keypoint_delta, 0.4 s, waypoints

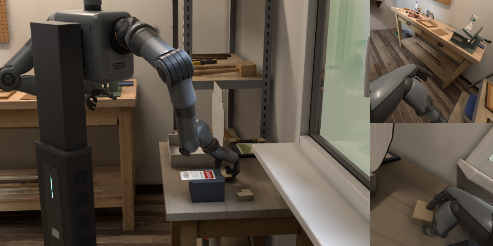R 158 676 1676, 5 99 15, 100 -6 1, 22, tips 17 17 124, 25 68 126, 6 44 74, -13 40 67. L -372 511 2194, 52 68 52, 84 -30 -45, 96, tips 17 13 122, 29 -106 123, 6 -107 125, -18 -107 121. Base. Camera 699, 0 27 96, 100 0 0

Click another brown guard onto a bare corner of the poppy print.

R500503499520498501479500500t500509499i499487498m500500499r500500499 L500500500 B500500500
